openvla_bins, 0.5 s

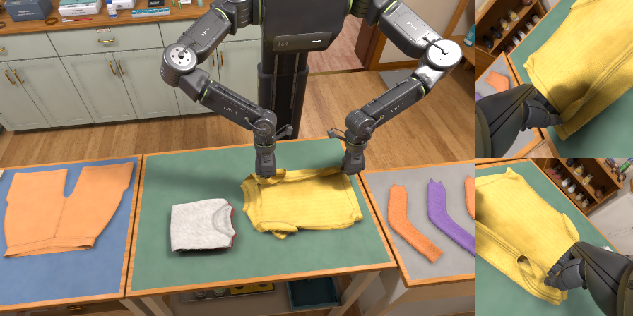R 102 49 1030, 0 33 95, 10 94 -32, 0, tips 12 31 106, 14 42 105, 5 38 52, -8 36 47, -18 35 42. L 365 40 1072, 0 28 96, -10 -95 28, 0, tips 13 -35 106, 13 -46 106, 5 -38 53, -8 -36 47, -18 -35 43. Base. Camera 1695, -4 -64 -77

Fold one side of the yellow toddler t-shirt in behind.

130 155 134 138 126 129 0 128 128 128 128 128 128 128 128 128 128 128 128 128 128 128 129 134 129 132 128 128 0 128 128 128 128 128 128 128 128 128 128 128 128 128 128 128 128 128 128
